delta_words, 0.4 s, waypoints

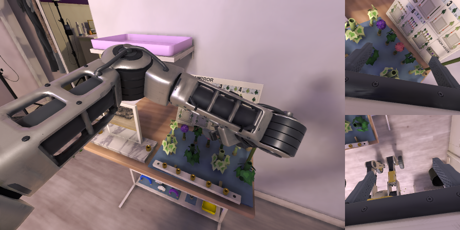R 405 103 128, 0 100 0, 93 0 -36, 110. L 160 288 353, -10 57 82, 94 -21 26, 110. Base. Head 21 35. Camera 516, 0 57 82, 100 0 0

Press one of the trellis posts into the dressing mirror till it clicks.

R right 0 L right 76 down 17 near 75 tipaway 6 cw 26 tipleft 10 B500500500 E500500
